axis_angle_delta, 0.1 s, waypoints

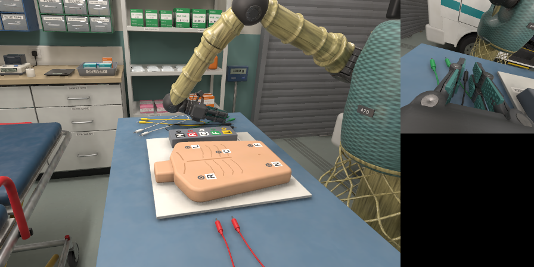R 540 -408 42, -94 18 -29, 19 98 0, 19. Base. Camera 1009 590 435, -32 -86 -40, -94 33 3

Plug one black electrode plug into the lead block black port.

position: -0.5 0.3 -0.5
